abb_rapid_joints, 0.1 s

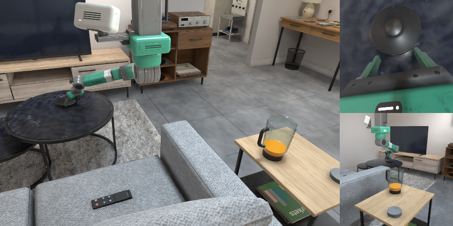R joints 96 70 -99 70 48 -51 50, 359 -596 490, 28 -47 -83, -86 -51 0, 92. Torso joints 68. Base. Camera 394 1144 1363, -36 -78 -50, -92 40 4
MoveAbsJ [95.8,70.3,-99.3,70.3,48.1,-50.5,50.3], vmax, fine, tool0;
g_MoveTo 91.8;
Set_torso [67.6];
Set_base [0.0,0.0,0.0];

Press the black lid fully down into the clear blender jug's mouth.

MoveAbsJ [95.6,70.6,-99.0,70.1,48.6,-50.7,49.8], vmax, fine, tool0;
Set_base [-0.1,0.0,0.0];
